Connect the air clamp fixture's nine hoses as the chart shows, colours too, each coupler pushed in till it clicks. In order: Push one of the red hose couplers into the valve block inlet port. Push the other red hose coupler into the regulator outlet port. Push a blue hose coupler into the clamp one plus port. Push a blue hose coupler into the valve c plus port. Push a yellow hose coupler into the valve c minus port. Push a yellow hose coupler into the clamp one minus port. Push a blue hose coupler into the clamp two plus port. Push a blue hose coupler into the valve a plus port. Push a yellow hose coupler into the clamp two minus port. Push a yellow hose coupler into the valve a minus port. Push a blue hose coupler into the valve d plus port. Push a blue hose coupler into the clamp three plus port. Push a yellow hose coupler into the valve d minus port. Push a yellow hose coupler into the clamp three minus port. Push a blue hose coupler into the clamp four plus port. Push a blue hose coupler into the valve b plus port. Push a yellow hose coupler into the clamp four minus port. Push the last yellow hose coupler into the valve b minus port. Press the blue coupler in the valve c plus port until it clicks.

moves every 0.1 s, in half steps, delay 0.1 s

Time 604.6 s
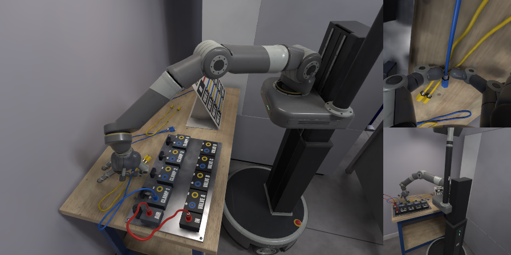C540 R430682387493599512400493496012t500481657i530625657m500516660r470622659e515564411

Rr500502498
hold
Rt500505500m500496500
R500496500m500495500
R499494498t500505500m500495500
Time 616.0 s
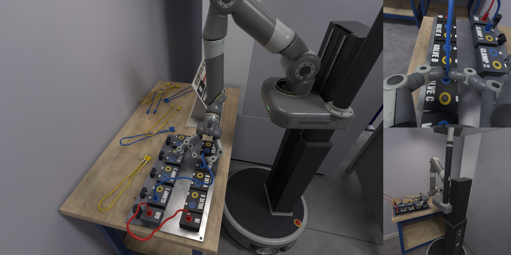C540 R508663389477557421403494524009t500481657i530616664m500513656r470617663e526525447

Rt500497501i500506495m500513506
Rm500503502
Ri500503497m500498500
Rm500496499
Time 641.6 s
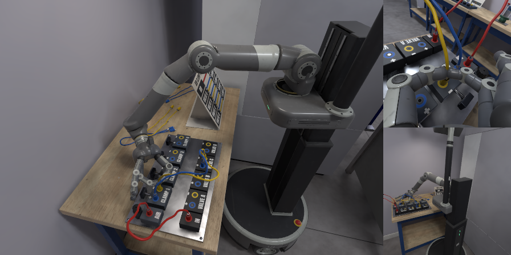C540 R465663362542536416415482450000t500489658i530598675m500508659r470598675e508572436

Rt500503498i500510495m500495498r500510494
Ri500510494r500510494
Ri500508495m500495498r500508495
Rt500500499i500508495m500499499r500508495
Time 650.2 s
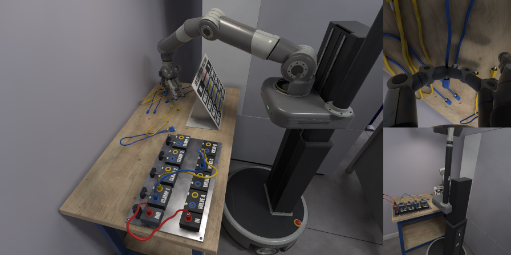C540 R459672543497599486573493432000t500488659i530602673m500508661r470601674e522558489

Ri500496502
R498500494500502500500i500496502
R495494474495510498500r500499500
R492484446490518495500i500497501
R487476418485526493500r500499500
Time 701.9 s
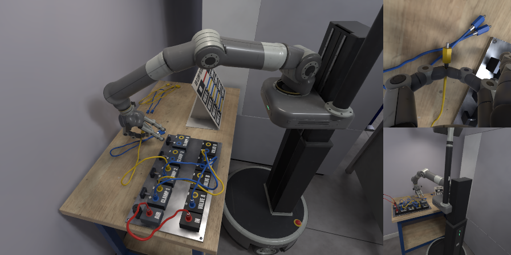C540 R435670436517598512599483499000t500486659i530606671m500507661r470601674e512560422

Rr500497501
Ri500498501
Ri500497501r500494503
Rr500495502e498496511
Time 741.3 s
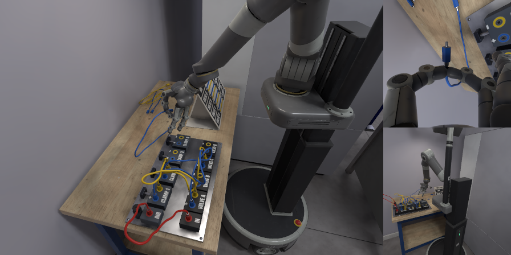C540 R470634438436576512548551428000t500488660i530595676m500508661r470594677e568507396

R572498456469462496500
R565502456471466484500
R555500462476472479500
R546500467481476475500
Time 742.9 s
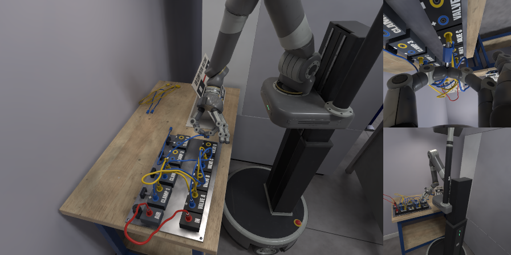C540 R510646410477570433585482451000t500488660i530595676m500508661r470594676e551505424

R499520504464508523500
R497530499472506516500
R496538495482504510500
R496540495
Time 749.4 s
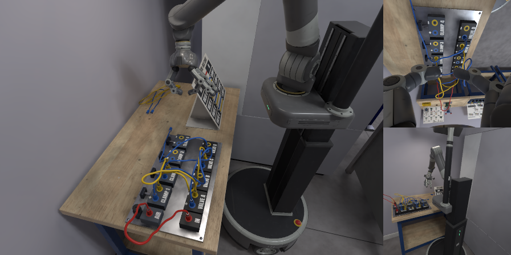C540 R488611438503594466597490479022t500476658i530625657m500521660r470622659e563498422

R418530558527486499500
R435554546530486500500
R457582528528488501500
R477604512522490501500e454564452
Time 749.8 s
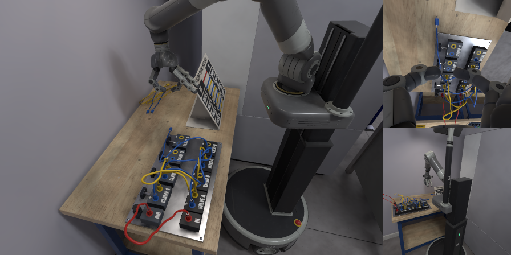C540 R471617452507599487599491488022t500476658i530625656m500521660r470622659e545511416

R489618506513494502500
R497620503507498502500
R501620502505500502500
R502620499
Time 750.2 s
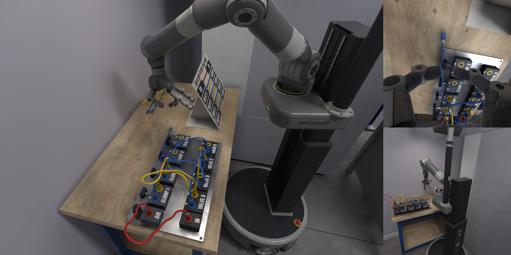C540 R467641454508600498599492492022t500476658i530625656m500521660r470622659e535525409

R500608500
R501592502
R502566499
R504538499
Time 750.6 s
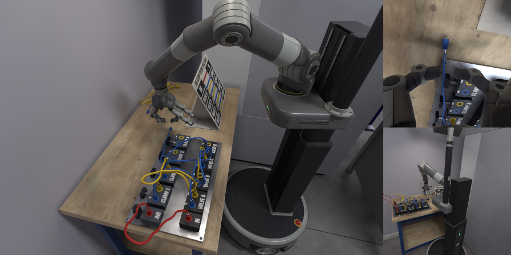C540 R466665455508600500599492492022t500476658i530625656m500521660r470622659e526538408

R502516499
hold
R500502500
hold
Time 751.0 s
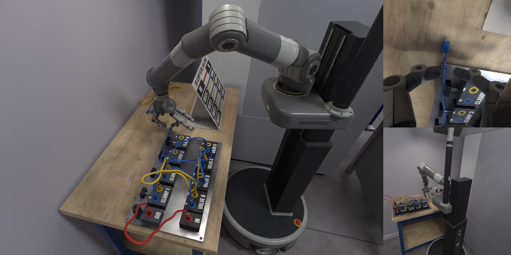C540 R467670455507600500599493492022t500476658i530625656m500521660r470622659e524541408

Rt500502500m500498500r500503497
R500512500500502500500t500502499i500499501m500496499r500502498
R500530500498504501500t500501500m500499500r500503497
R500538500498506501500t500503499m500495498r500503497
R501538502t500509496i500494505m500487493r500500499
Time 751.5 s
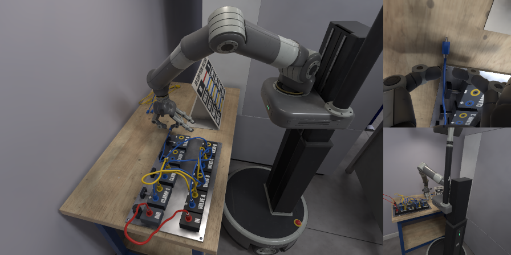C540 R467673454507600499599493490018t500478658i530625657m500519660r470621660e523542408

R500530500500502500500t500499500i500501500m500500501r500504496
R502524499t500504498i500497502m500494498r500503498
R500516500t500498502i500503497m500506504r500503497
R500510500r500505496
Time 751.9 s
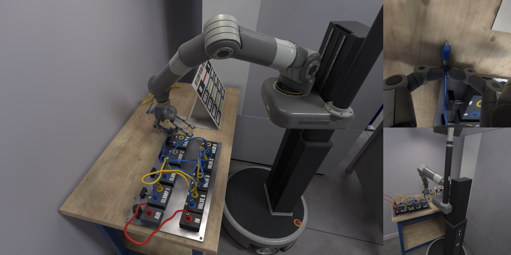C540 R467680454507600499599493488009t500481656i530622659m500514658r470620662e521547409

R500506500r500504496
hold
hold
Rt500502500m500499500
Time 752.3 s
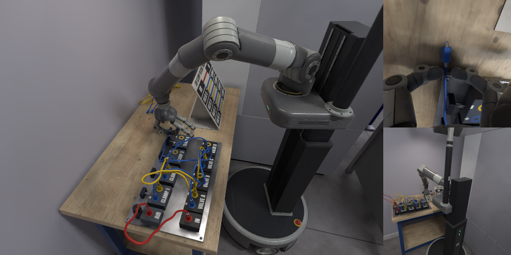C540 R467682454507600499599493488013t500480658i530624657m500517660r470624657e520548409

Rt500506500m500495500
hold
Rm500495500
Rt500503500m500495500
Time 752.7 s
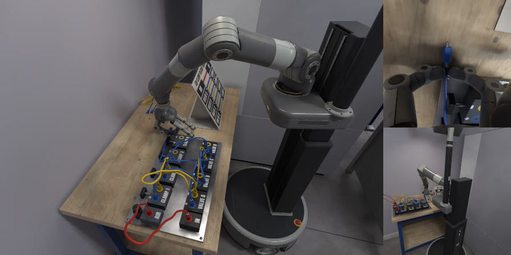C540 R467682454507600499599493488005t500485658i530624657m500513660r470625657e520548409

Rt500503500m500495500
Rt500504500m500495500
Rt500505500m500494500
Rt500504497i500499501m500492495r500499502
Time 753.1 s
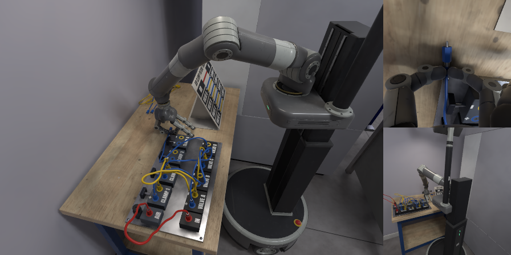C540 R467682454507600499599493488001t500486658i530624657m500511661r470625657e520548409

Rt500511493i500496503m500481488r500495505
Rt500517488i500493505m500473480r500493506
Rt500518488i500492506m500472479r500491507
Ri500492506r500492506
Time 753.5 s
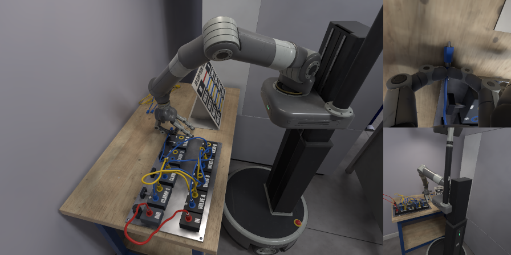C540 R467682454507600499599493488000t500489657i530619661m500508661r470619662e520548409

Ri500493505m500473480r500492506
Ri500493505r500492505
Ri500493505r500492505
Ri500493504r500492505
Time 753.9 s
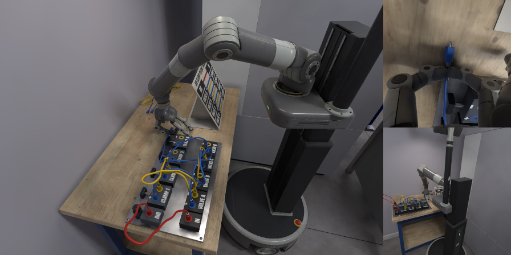C540 R467682454507600499599493488000t500489657i530611667m500509661r470613666e520548409

R498498501i500493504r500492505
R500492500i500493504r500492505
R500484500r500492505
R500476500i500495503r500492505
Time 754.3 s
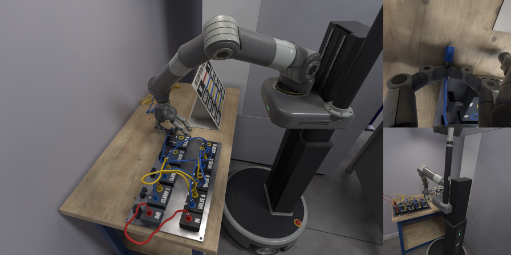C540 R467680454507600498599492488000t500489657i530602672m500509661r470607670e521547409

R500468500i500495503r500492505
R500462500i500495503
R501466502i500496502r500497501
R501474502
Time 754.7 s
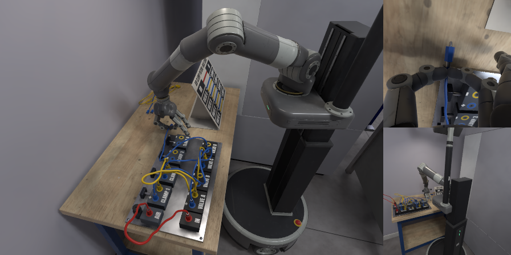C540 R467673454507600499599493488000t500489657i530597675m500509661r470598675e523543408

R500486500i500498501
Rr500497501
hold
hold
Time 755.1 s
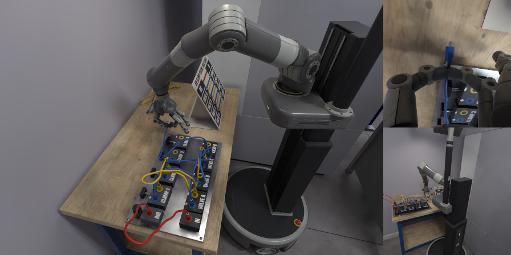C540 R467671454507600499599493488000t500489657i530595676m500509661r470597675e524541408

hold
hold
R502498499
R501484491492496494500
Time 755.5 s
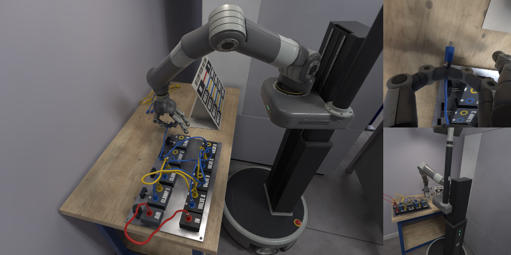C540 R467671454507600499599493488000t500489657i530594676m500509661r470595676e524541408

R502468480482490489500
R503454472473486484500
R504444463465482478500
R504440456461478478500
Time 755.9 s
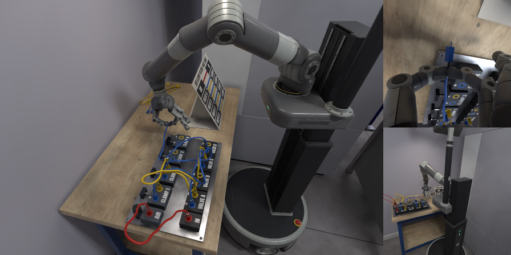C540 R468663449517597485598483498000t500489657i530594676m500509661r470595676e523538414

R505446454459478480500
R506460445457478481500
R507476434458476483500
R509490427459476485500
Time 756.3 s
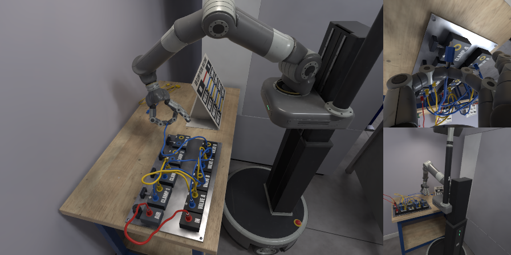C540 R469653439533587465594472519000t500489657i530594676m500509661r470595676e520537428

R511498422457476485500
R511500420456474488500
R510498418455474492500
R511492416456474496500
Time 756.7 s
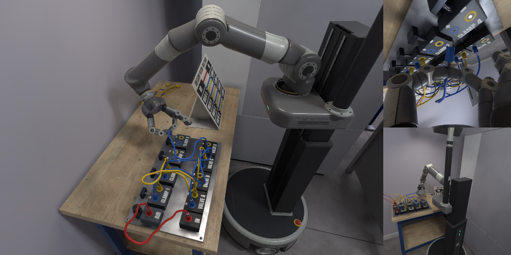C540 R472651419552567447583474548000t500489657i530594676m500509661r470595676e515545435

R512486418459476497500
R512490430464478500500
R510498444471482502500
R510516461481490500500m500472479
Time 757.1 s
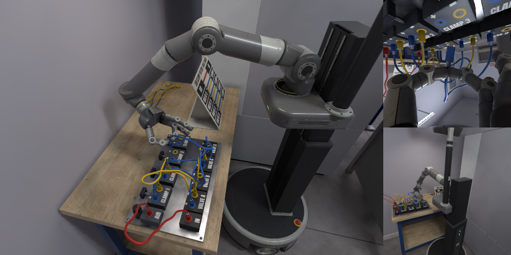C540 R475648404562552441573488567000t500489657i530594676m500509661r470595676e511554438

R509530478489496499500
R507536489
R502532495
R501522497
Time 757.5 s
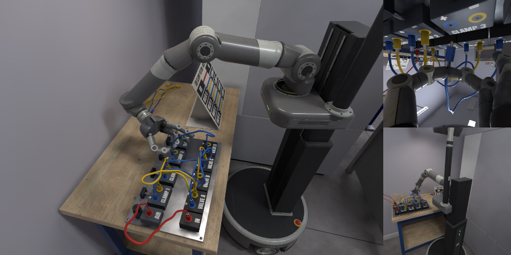C540 R477654398565547440570495571000t500489657i530594676m500508661r470595676e510561437

R502512499
hold
R500502500
hold
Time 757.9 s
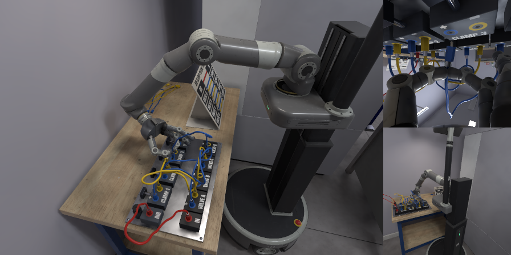C540 R477657397565547440570495571000t500489657i530594676m500508661r470595676e509563437

hold
hold
R494504502
R491510503
R492512503
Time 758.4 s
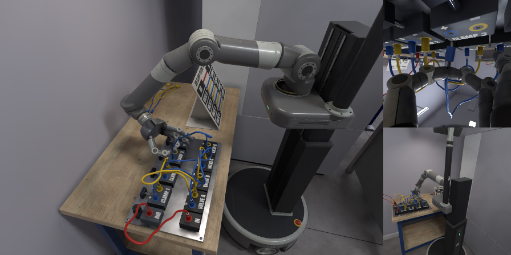C540 R476657397565547440570495571000t500489657i530594676m500508661r470595676e509564437

R498510501
R500508500
R500508500
R500506500
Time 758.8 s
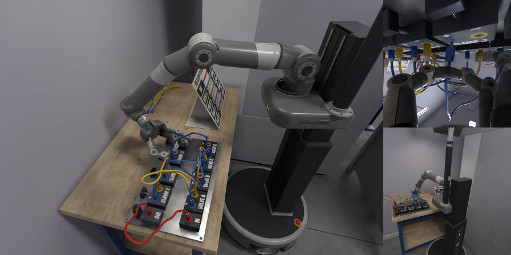C540 R475660398565547440570495571000t500489657i530594676m500508661r470595676e508567437

R501504502
R501504508
R498506513
R500506517
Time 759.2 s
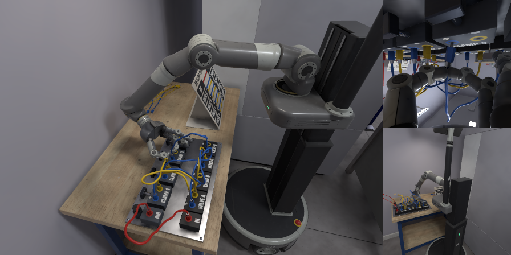C540 R475661398565547440570495571000t500489657i530594676m500508661r470595676e508567437

R500508517
R499512511
R501516502
R501518497
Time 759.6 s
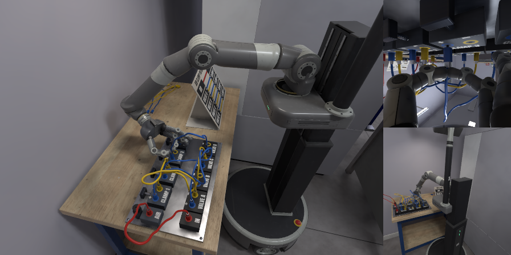C540 R475661401565547440570495571000t500490657i530594676m500509661r470595676e508568439

R501520497m500472480
hold
hold
R503512501i500501500m500473481
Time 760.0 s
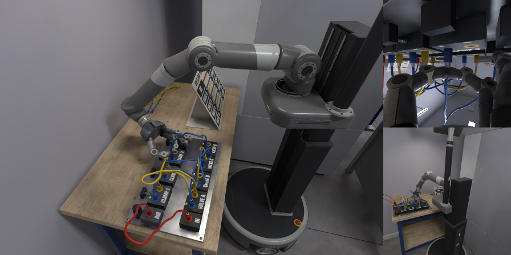C540 R475663401564547440570495571000t500489657i530594676m500508660r470595676e508570439

Rt500509493i500508496m500481487r500508496
Rt500497499i500517491m500499496r500517491
Rt500488502i500522486m500511499r500522487
Rt500487502i500520486m500514500r500522485
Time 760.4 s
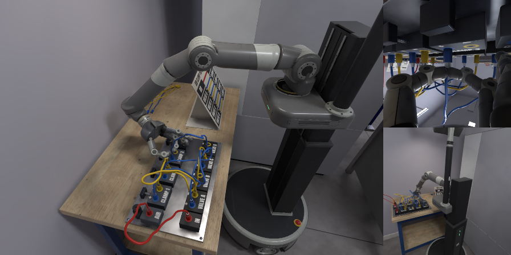C540 R475663401564547440570495571000t500488657i530602673m500509660r470602673e508570439

Rt500488502i500515488m500513501
Rt500495500i500509493m500506501r500508493
Rm500501501
Rt500501500m500498500
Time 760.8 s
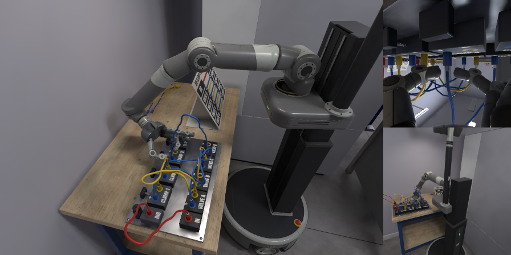C540 R475664401565547440570495571023t500476658i530623658m500523660r470624658e508571439

Rr500503497
Rr500504496
hold
hold
